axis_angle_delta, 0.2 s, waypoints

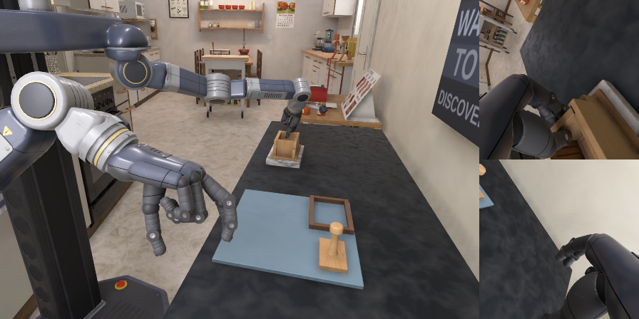R 561 -219 228, 36 -15 -92, 86 44 27, 76, tips 15 1 125, 23 92 125, 7 92 125, -10 41 65, -21 39 59. L 429 713 81, -30 -6 -95, 11 -99 2, 5, tips 15 -34 125, 24 -54 126, 5 -53 125, -10 -43 56, -22 -42 51. Camera 751 -496 477, -38 84 -39, 91 42 2

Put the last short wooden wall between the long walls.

right position: 0.0 -0.1 0.0; thumb: 0.0 0.0 0.0; index: 0.1 0.1 0.0; middle: 0.0 0.0 0.0; ring: 0.0 0.0 -0.1; little: 0.0 0.0 0.0
left position: 0.0 0.0 0.2; rotation: -0.03 1.00 -0.01 0.6; gripper: 1.4; thumb: 0.0 0.5 0.0; index: 0.0 -0.5 0.0; middle: 0.0 -0.5 0.0; ring: 0.0 0.0 -0.1; little: 0.1 0.1 0.1
